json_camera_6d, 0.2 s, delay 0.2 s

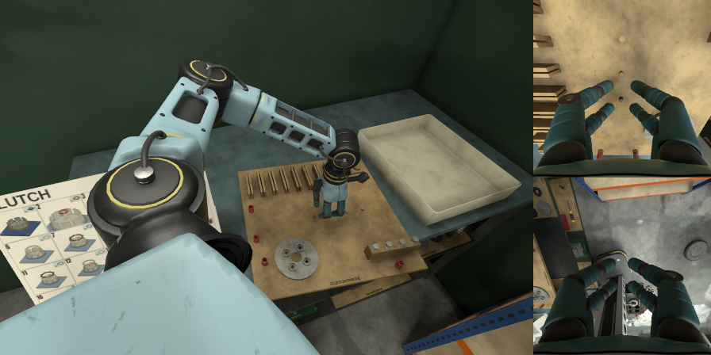R 461 317 209, 1 66 75, 25 73 -64, 15, tips 19 -16 131, 19 15 131, -19 16 131, -19 -16 131. L 165 85 700, 1 66 75, 18 74 -65, 22, tips 19 19 131, 19 -19 131, -19 -19 131, -19 19 131. Base. Head 58 49. Camera 640, 0 -66 -75
{"right": {"position": [0.461, 0.317, 0.209], "rotation": [0.969, -0.189, 0.159, 0.247, 0.728, -0.640], "gripper": 0.015, "thumb": [0.019, -0.016, 0.131], "index": [0.019, 0.015, 0.131], "middle": [-0.019, 0.016, 0.131], "ring": [-0.019, -0.016, 0.131]}, "left": {"position": [0.165, 0.085, 0.700], "rotation": [0.983, -0.142, 0.117, 0.184, 0.738, -0.649], "gripper": 0.022, "thumb": [0.019, 0.019, 0.131], "index": [0.019, -0.019, 0.131], "middle": [-0.019, -0.019, 0.131], "ring": [-0.019, 0.019, 0.131]}, "base": [0.000, 0.000, 0.000], "head": [1.020, 0.850]}

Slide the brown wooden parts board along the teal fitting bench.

{"right": {"position": [0.461, 0.317, 0.209], "rotation": [0.969, -0.189, 0.159, 0.247, 0.728, -0.640], "gripper": 0.015, "thumb": [0.019, -0.016, 0.130], "index": [0.019, 0.015, 0.131], "middle": [-0.019, 0.016, 0.131], "ring": [-0.019, -0.015, 0.130]}, "left": {"position": [0.164, 0.095, 0.709], "rotation": [0.983, -0.143, 0.117, 0.184, 0.738, -0.649], "gripper": 0.022, "thumb": [0.019, 0.019, 0.131], "index": [0.019, -0.020, 0.131], "middle": [-0.019, -0.019, 0.131], "ring": [-0.019, 0.018, 0.131]}, "base": [0.000, 0.000, 0.000], "head": [1.019, 0.850]}
